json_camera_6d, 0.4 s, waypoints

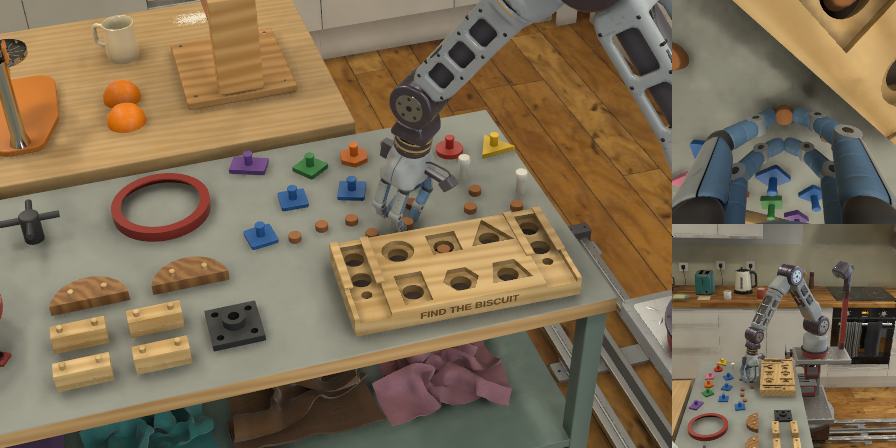R 107 -17 1788, -9 70 70, -62 51 -59, 16, tips 18 -15 146, 18 17 146, -18 6 143, -18 -7 143. Base. Camera 1126, -5 -78 -62
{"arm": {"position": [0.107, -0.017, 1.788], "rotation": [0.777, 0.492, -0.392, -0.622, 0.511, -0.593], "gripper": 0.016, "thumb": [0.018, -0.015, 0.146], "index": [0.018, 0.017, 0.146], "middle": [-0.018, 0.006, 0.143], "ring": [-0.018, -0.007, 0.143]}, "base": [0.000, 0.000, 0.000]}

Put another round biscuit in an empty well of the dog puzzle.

{"arm": {"position": [0.103, -0.025, 1.731], "rotation": [0.796, 0.476, -0.374, -0.598, 0.522, -0.608], "gripper": 0.001, "thumb": [0.018, -0.005, 0.143], "index": [0.018, 0.002, 0.141], "middle": [-0.018, 0.002, 0.141], "ring": [-0.018, -0.003, 0.141]}, "base": [0.000, 0.000, 0.000]}
